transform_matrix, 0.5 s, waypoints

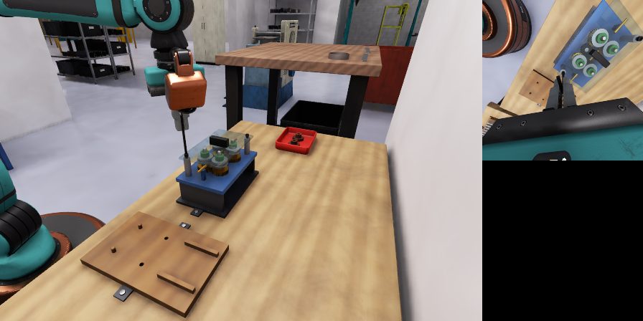R 653 145 206, 1 0 -100, 71 70 1, 4. Camera 952 -309 412, -29 82 -49, 94 33 0
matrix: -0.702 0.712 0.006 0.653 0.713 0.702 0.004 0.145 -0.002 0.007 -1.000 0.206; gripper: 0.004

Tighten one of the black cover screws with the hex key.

matrix: -0.490 0.872 0.000 0.655 0.872 0.490 0.001 0.145 0.001 0.000 -1.000 0.204; gripper: 0.000
